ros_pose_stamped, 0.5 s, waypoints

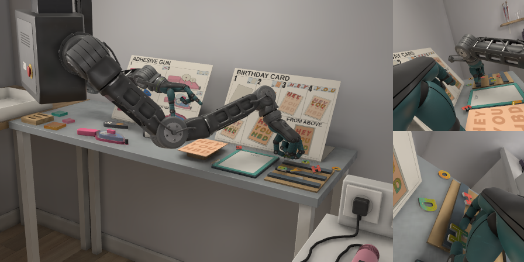R 651 -446 884, -1 0 -100, 40 -92 -1, 12, tips 17 28 107, 17 65 108, 6 45 63, -10 43 56. L 444 -109 997, 12 -61 -78, -68 52 -51, 72, tips 15 12 123, 15 -106 124, 6 -44 75, -10 -40 66. Base. Camera -364 -1582 1435, 48 83 -30, 87 -49 3
right_pose: {position: {x: 0.6507, y: -0.4458, z: 0.8843}, orientation: {x: -0.979, y: -0.202, z: 0.006, w: 0.001}}
right_gripper: {position: 0.0123}
right_thumb: {thumb_x: 0.0172, thumb_y: 0.0279, thumb_z: 0.1066}
right_index: {index_x: 0.0175, index_y: 0.0650, index_z: 0.1076}
right_middle: {middle_x: 0.0063, middle_y: 0.0452, middle_z: 0.0629}
right_ring: {ring_x: -0.0101, ring_y: 0.0429, ring_z: 0.0557}
left_pose: {position: {x: 0.4436, y: -0.1085, z: 0.9972}, orientation: {x: 0.367, y: -0.870, z: 0.322, w: 0.067}}
left_gripper: {position: 0.0719}
left_thumb: {thumb_x: 0.0151, thumb_y: 0.0123, thumb_z: 0.1230}
left_index: {index_x: 0.0152, index_y: -0.1056, index_z: 0.1237}
left_middle: {middle_x: 0.0061, middle_y: -0.0437, middle_z: 0.0747}
left_ring: {ring_x: -0.0101, ring_y: -0.0399, ring_z: 0.0659}
base: {forward: 0.0000, left: 0.0000, turn_left: 0.000}

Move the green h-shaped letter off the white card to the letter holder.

right_pose: {position: {x: 0.6549, y: -0.4505, z: 0.8763}, orientation: {x: -0.979, y: -0.203, z: 0.002, w: -0.001}}
right_gripper: {position: 0.0000}
right_thumb: {thumb_x: 0.0172, thumb_y: 0.0328, thumb_z: 0.1052}
right_index: {index_x: 0.0185, index_y: 0.0581, index_z: 0.1046}
right_middle: {middle_x: 0.0063, middle_y: 0.0448, middle_z: 0.0633}
right_ring: {ring_x: -0.0101, ring_y: 0.0426, ring_z: 0.0561}
left_pose: {position: {x: 0.4431, y: -0.1080, z: 0.9964}, orientation: {x: 0.367, y: -0.870, z: 0.321, w: 0.068}}
left_gripper: {position: 0.0718}
left_thumb: {thumb_x: 0.0150, thumb_y: 0.0120, thumb_z: 0.1231}
left_index: {index_x: 0.0156, index_y: -0.1057, index_z: 0.1242}
left_middle: {middle_x: 0.0059, middle_y: -0.0430, middle_z: 0.0750}
left_ring: {ring_x: -0.0101, ring_y: -0.0399, ring_z: 0.0658}
base: {forward: 0.0004, left: 0.0002, turn_left: 0.000}
